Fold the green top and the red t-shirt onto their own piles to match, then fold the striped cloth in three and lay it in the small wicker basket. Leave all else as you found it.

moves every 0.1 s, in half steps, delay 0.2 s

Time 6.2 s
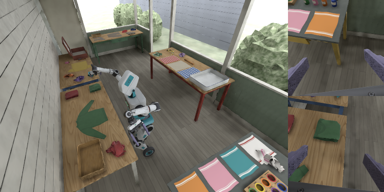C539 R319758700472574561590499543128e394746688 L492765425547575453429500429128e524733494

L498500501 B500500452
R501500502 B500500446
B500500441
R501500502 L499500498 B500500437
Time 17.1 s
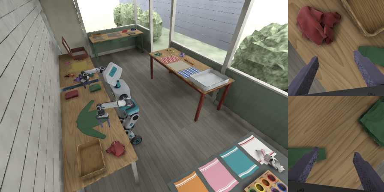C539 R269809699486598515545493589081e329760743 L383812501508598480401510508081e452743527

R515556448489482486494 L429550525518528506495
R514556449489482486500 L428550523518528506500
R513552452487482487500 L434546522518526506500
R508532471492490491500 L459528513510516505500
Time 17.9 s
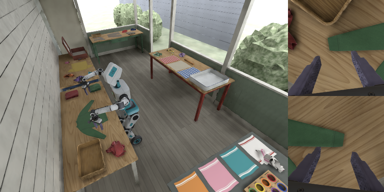C539 R274828683500600500525499597070e323765739 L360828509500600500408500539070e432748521

hold
hold
R498500501
hold
R500500500500498500500
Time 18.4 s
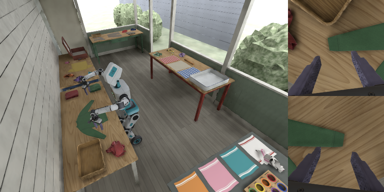C539 R273828683500600500525500597070e323765739 L359828509500600500408500539070e432748521

hold
hold
R501540502500500500494 L502538499500500500493
R501578502500500500487 L502578499500500500487
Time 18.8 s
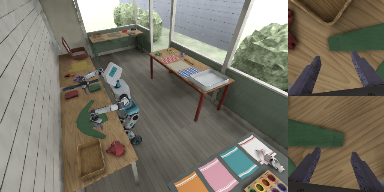C539 R273828683500600500524500597070e323765739 L360828509500600500408500539070e432748521

R501596502 L503596501
R501594502498500501487 L502592499498500501481
R504592502 L503590501
R502592503498502501493e493538504 L503590501501500502493
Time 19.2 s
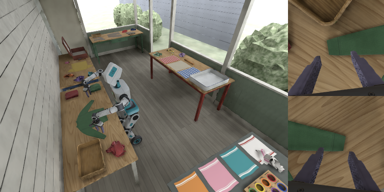C539 R274846683500600500524500597051e321772741 L360846508500600500408501539051e430753518

R501592502e491544501 L502592499
R501586502e492536498 L501586497
R501552502e493522497 L500552500
L500516500
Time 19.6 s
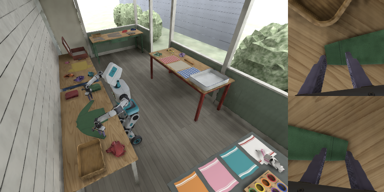C539 R274864684500600500525500597044e320778741 L361864508500600500408500539044e426758515

R500500500
hold
L500500500
hold
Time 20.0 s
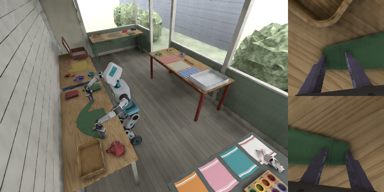C539 R274868684500600499525501597044e320781741 L361868508500600500408500539044e424761515

hold
R502500499
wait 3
R499506498 L498506501
R498514497502498499500 L497514502
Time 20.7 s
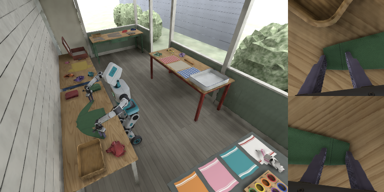C539 R274868684500600499525501597044e320781741 L361868508500600500408500539044e424761515

R498518497 L494518501499502498500
R498516497 L494518501
R499510498
hold
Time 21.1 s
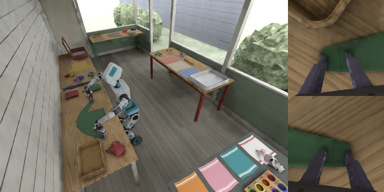C539 R274871683500600500524500597044e318781739 L359871509501600500408501540044e421762515

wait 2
R499506498500500500490 L498506501500500500490
R500506496500500500490 L497506502500500500490
R499508494500500500490 L497506502501500502490
R499508494 L495506503
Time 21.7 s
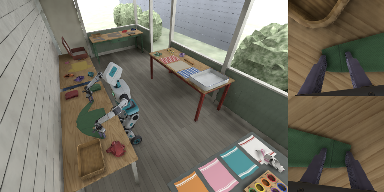C539 R274871683500600501524499597044e318781739 L359871509500600499408501540044e421762515

R499506494499500498490 L494506501
R500506496499500498490 L494506501502500499490
R500508496500500500490 L494506501500500500490
R500508496500500500490 L495506503500500500490
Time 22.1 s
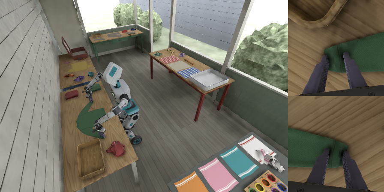C539 R274871682500600500524500597031e317781738 L359871509500600499408500540034e420762515

R500506496500500500490
R500508496500500500493 L497506502500500500490
R500508496 L495506503500500500490
R500506496 L495506503502498499493
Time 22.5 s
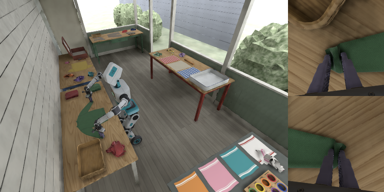C539 R273871681500600500524500597012e317781737 L357871509500600499408500540024e419762515

R499506494 L495506503502498499493
R499508494499500498495 L498506501500500500500
hold
hold
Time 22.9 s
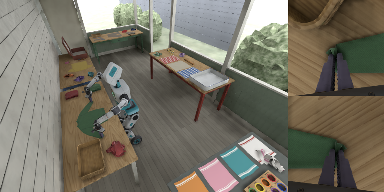C539 R273871680500600501524500597007e317781737 L356871510500600500408501540006e418762515

hold
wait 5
L496490505504500507500
L492472510508500514500
L490462511509500518495
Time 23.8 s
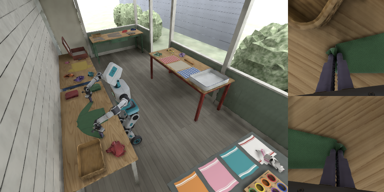C539 R273871680500600500524500597004e316781736 L356870510498600500408498540006e420761515

L488460512509502518500
L487466517509502523500
L487470524511504529500
L487474529513506532500
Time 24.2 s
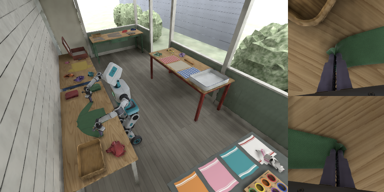C539 R273871680500600500524500597004e316781736 L354862513483598507410482540003e432762513

L486474530513506532500
L486472530513506532500
L486472530511506533500
L486472530511504533500
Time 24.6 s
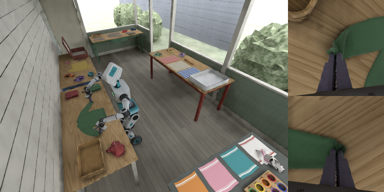C539 R273871680500600500524500597004e316781736 L351856520461590517419457541003e448771512

L486472530512504530500
L491482520507504519500
hold
hold
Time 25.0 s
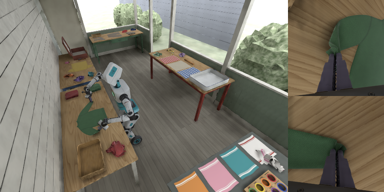C539 R273871680500600500524500597004e316781736 L349850525444579524431439540003e460783513

L499500498502500499500
hold
hold
hold
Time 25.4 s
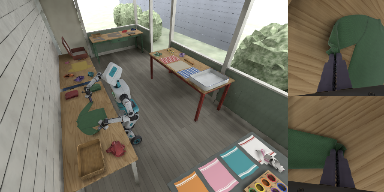C539 R273871680500600500524500597004e316781736 L348850525444579525432439540003e460783513

hold
L500502500
L500504500
hold
hold
L498500501
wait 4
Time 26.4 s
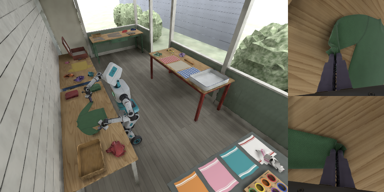C539 R273871680500600500524500597004e316781736 L349851525444579525432439540003e460783513

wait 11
L500498507503502512500
L500494512507502524500
L501492513508502528500
L501492513507502526500
L501496509505502516500
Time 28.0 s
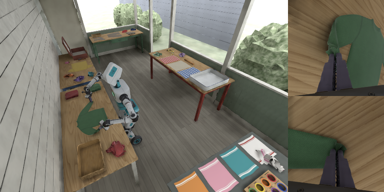C539 R273871679500600500524500597004e316781736 L349850527436571528439430538003e465791515

L499500503
hold
hold
hold
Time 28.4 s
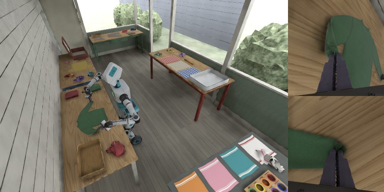C539 R273871680500600500524500597004e316781736 L349849528430564531447424537003e471802519

hold
Le502520503
Le501542509
Le498556513
Le495560515
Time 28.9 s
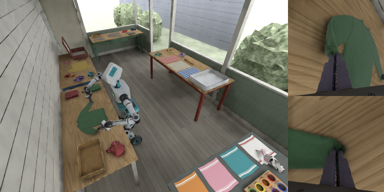C539 R273871679500600500524500597004e316782736 L349849528430564531447424537003e471806519

Le490566518
Le486570523
Le481572526
Le475572527
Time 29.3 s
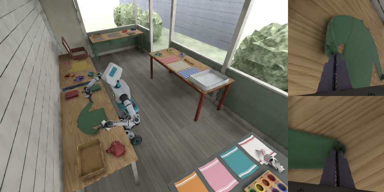C539 R273871680500600500524500597004e316782736 L349849528430564531447424537003e469816522

Le468570529
Le473550521
hold
hold
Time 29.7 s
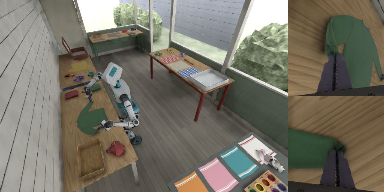C539 R273871680500600500524500597004e316782736 L349849528430564531447424536003e464832528

hold
hold
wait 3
L492494517491508494500
L487488532482518485500
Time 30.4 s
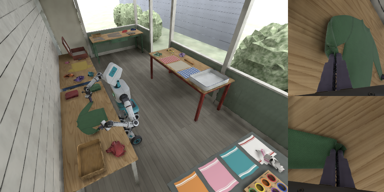C539 R273871680500600500524500597004e316782736 L349849528430564531446424537003e462834529

L485486537478520483500
L486488534478520483500
L486486534480520482500
L486486534480520482500
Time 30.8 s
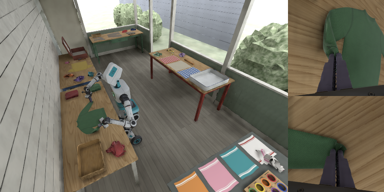C539 R273871680500600500524500597004e316782736 L346847536442576529444437555003e454825519

L486486534481522484500
L486486534479522485500
L486488534482522485500
L487492536483524487500
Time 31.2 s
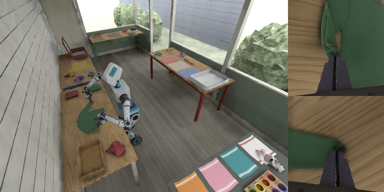C539 R273871680500600500524500597004e316782736 L344844542455586525447452570003e441822516

L487496536485524488500e430486501
L487496536485524488500e433472499
L489494535484524489500e439470500
L489496535484524489500e440466502
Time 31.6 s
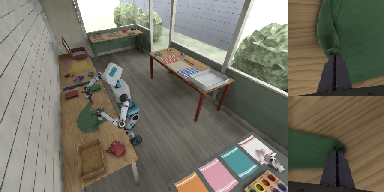C539 R273871680500600500524500597004e316782736 L341842551470593519458469585003e421819515

L486496534485524488500e439464504
L486496534485524488500e440464509
L489494535485524488500e442464512
L489496535485524488500e443460514
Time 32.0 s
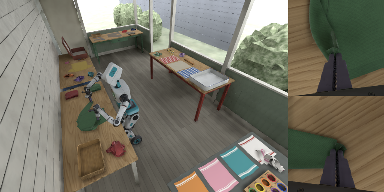C539 R273871680500600500524500597004e316782736 L339841557480597513470481593003e411813516

L486506539483524492500e448464515
L484516543483526496500e456468516
L485520544485528498500e456472520
L485520544485528498500e457470522
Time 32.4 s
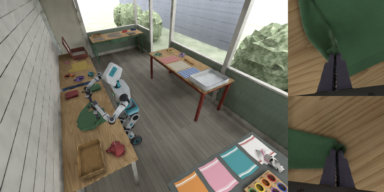C539 R273871680500600500524500597004e316782736 L336842567489599502489497599003e396803520

L485520544485528498500e452470529
L485520544483528496500e452468532
L485520544485528498500e452468537
L485520544485528498500e455464537
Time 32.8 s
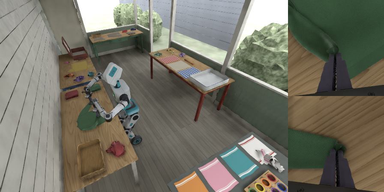C539 R273871680500600500524500597004e316782736 L333847577491599492511509599003e386797526

Re499496498 L489526540484526501500e458468535
L490532534485522502500e465476535
L491534531486520504500e469488533
L491534531486520504500
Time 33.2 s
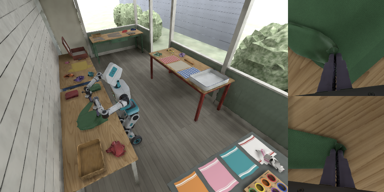C539 R273871680500600500524500597004e316781736 L331851584489598482527520594003e379791532

L489534532484522505500
L491536531483522503500
L492544529482520504500
L493548523480516505500
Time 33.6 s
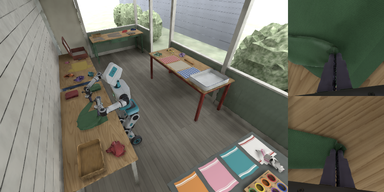C539 R273871679500600500524500597004e316781736 L329860592482594472542533584003e370791542

L497534514488510503500
hold
L499502498500500500500
hold
